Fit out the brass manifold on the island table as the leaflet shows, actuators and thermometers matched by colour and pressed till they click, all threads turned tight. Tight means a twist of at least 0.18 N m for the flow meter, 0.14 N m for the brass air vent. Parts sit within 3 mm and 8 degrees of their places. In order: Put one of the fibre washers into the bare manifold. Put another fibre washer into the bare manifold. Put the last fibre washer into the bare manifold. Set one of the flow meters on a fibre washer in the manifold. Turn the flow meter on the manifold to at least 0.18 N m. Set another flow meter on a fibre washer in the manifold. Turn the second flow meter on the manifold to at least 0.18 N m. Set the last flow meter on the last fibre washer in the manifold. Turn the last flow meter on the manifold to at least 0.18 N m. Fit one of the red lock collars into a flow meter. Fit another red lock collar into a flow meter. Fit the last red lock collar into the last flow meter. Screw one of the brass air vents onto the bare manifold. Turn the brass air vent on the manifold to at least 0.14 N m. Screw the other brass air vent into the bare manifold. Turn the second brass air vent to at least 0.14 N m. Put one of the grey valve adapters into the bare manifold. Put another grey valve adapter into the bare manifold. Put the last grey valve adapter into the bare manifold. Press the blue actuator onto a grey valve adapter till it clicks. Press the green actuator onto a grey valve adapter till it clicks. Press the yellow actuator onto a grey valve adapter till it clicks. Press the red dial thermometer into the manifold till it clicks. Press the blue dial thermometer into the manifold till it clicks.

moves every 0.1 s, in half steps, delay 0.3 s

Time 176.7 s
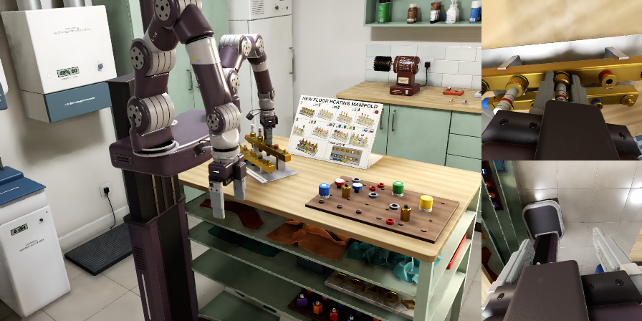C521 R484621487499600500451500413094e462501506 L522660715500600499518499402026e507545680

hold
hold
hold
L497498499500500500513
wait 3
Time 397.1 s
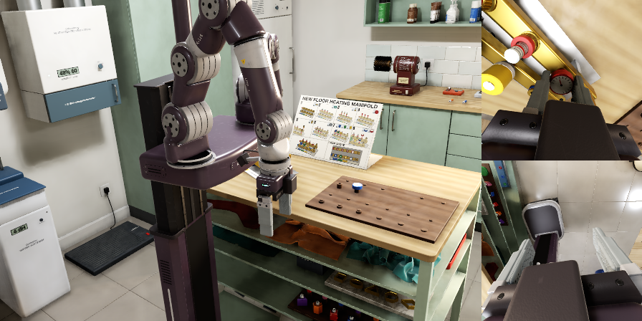C521 R512621465500600501451500413094e490500484 L530657699500600500591500459036e521544658

L499518498
L499512498
L499508498
L499504498
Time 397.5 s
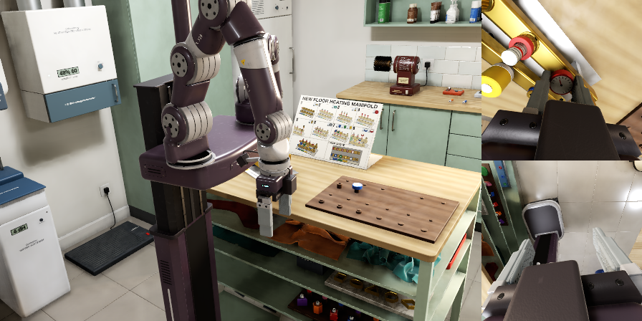C521 R512621464500600501451500413094e490501484 L530658699500600500591500459036e521545659

L499502498
hold
hold
L499500498500500500514
L499498498
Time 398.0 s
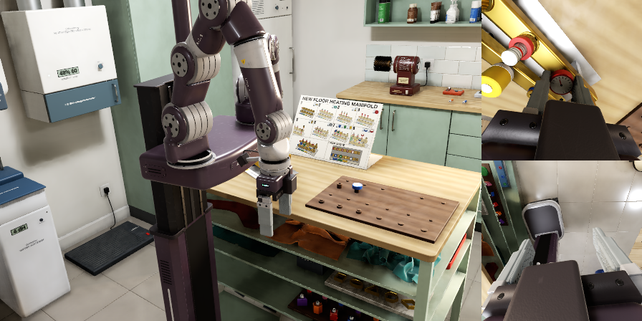C521 R512621465499600500451500413094e490501484 L530658699500600500591500459036e521545658

hold
hold
L499496498
hold
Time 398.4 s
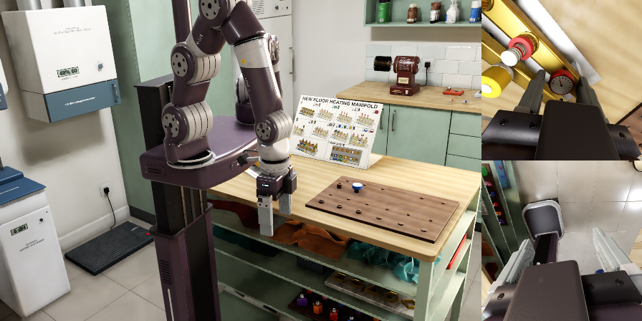C521 R512621465499600500451500413094e490501484 L530658699500600500591500459050e521545658

hold
hold
L499478498
L501454494
L512432481
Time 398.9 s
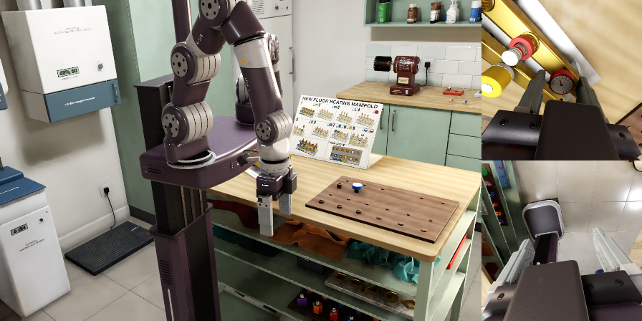C521 R512621465499600500451500413094e490501484 L530657699500600500591500459050e521544658

L528424466500502500500
L546438445
L562462429498502501500
Re500498500 L570484423498504501500e537478453
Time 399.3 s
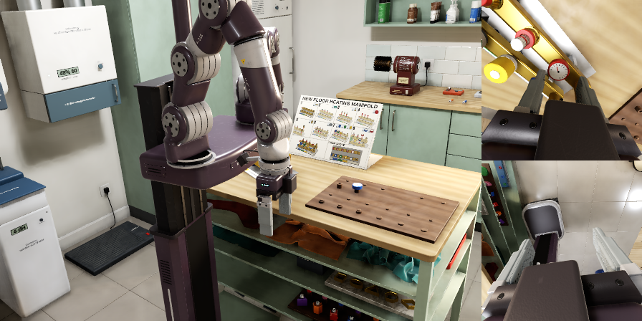C521 R512621465500600500451500413094e490501484 L533645696500600501591500458050e522534653

L571500421
L571512421499504498500
L569520422
L568524420497504499500
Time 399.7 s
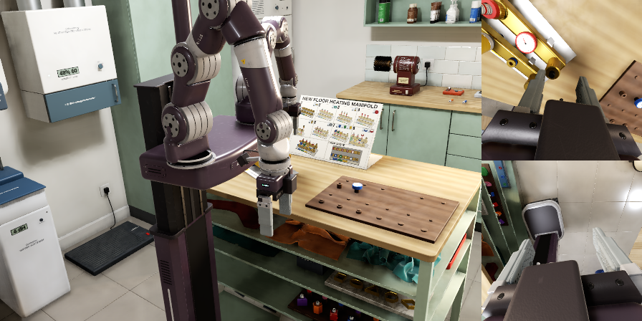C521 R512621465499600500451500413094e490500484 L547641680499600501590501456050e530527642

L568528420497504499500
L567532423499504498500
L567534423498504497500
L566534421498504497500
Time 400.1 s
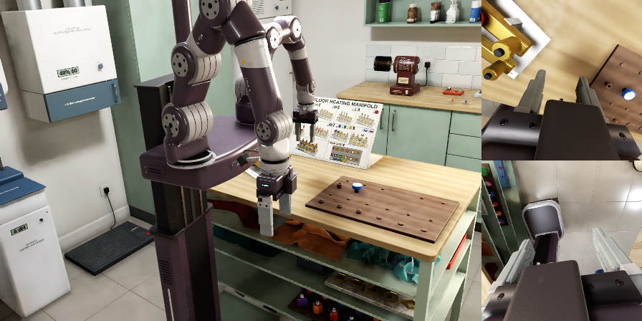C521 R512621465499600500451500413094e490500484 L562646664499600501589501454050e540528635

L566536424499504498500
L566536424499504498500
L566536424
L566536424498504497500
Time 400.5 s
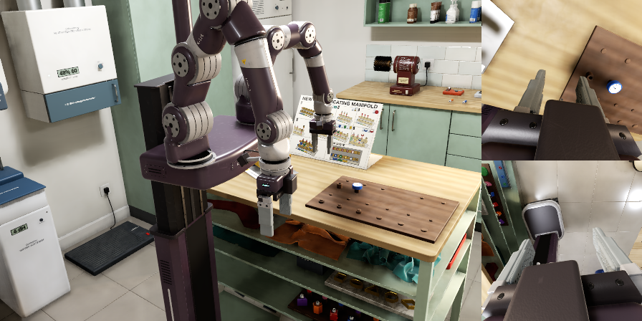C521 R512621465499600500451500413094e490500484 L578654646499600500587501451050e552534628

L566538424
L564542425499502498500
L558544431499502498500
L544540449
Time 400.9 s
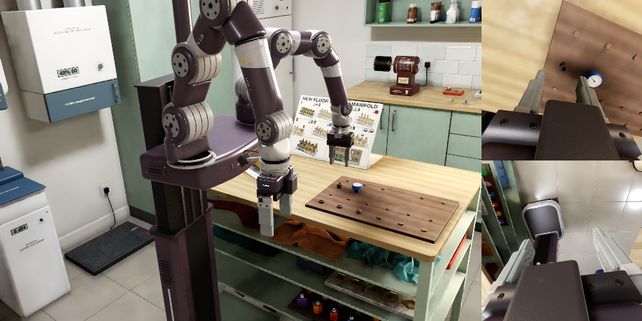C521 R512621465499600500451500413094e490500484 L592663630499600500586501449050e563542619

L527532467
L511518484
L503506493
hold
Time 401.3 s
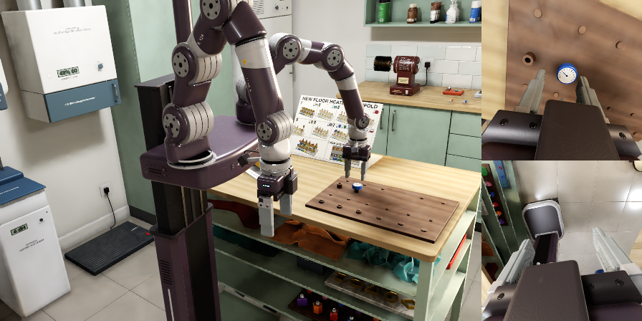C521 R512621465499600500451500413094e490500484 L600670621499600500586501449050e570551612

hold
L497504499
L497512499
L497518499
